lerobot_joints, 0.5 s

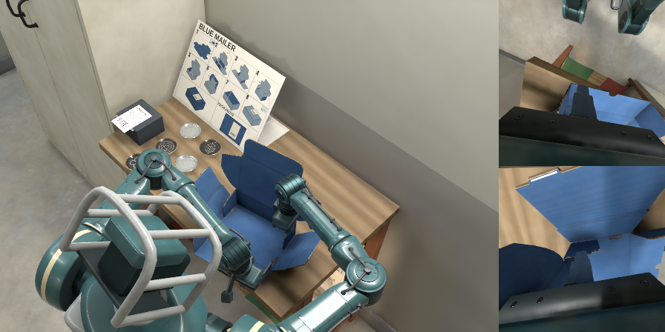R joints 90 27 -92 90 85 -85 -24, 513 -95 83, 11 1 -99, -99 5 -11, 0. L joints 93 3 -100 113 79 -83 109, 313 -62 53, 18 -1 -98, 4 100 0, 0. Torso joints 304. Base. Camera -268 -408 1340, 56 32 -76, 49 -87 0
{"right_j1.pos": 90.2, "right_j2.pos": 27.3, "right_j3.pos": -92.0, "right_j4.pos": 89.8, "right_j5.pos": 84.6, "right_j6.pos": -84.9, "right_j7.pos": -24.2, "right_grip.pos": 0, "left_j1.pos": 92.9, "left_j2.pos": 2.8, "left_j3.pos": -99.9, "left_j4.pos": 113.1, "left_j5.pos": 79.1, "left_j6.pos": -82.9, "left_j7.pos": 109.4, "left_grip.pos": 0, "t1.pos": 303.5, "forward.pos": 0.0, "left.pos": 0.0, "turn_left.pos": 0.0}

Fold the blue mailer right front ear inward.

{"right_j1.pos": 89.1, "right_j2.pos": 27.0, "right_j3.pos": -92.4, "right_j4.pos": 89.1, "right_j5.pos": 85.3, "right_j6.pos": -84.7, "right_j7.pos": -24.7, "right_grip.pos": 0, "left_j1.pos": 90.5, "left_j2.pos": -1.5, "left_j3.pos": -101.5, "left_j4.pos": 107.0, "left_j5.pos": 77.2, "left_j6.pos": -81.3, "left_j7.pos": 106.7, "left_grip.pos": 0, "t1.pos": 302.9, "forward.pos": 0.0, "left.pos": 0.0, "turn_left.pos": 0.0}
